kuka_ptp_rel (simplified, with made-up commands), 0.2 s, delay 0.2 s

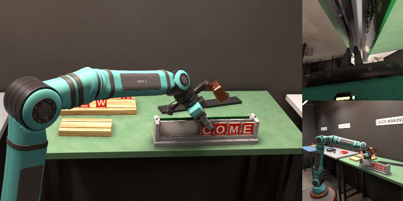R joints 66 7 97 -30 48 52, 296 -739 81, -14 -60 -78, 97 -23 0, 11. Base. Camera -909 -56 826, 85 -31 -43, -33 -94 3

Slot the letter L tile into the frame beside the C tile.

PTP_REL {A1 -0.09, A2 -0.46, A3 -2.46, A4 1.17, A5 2.58, A6 -1.79}
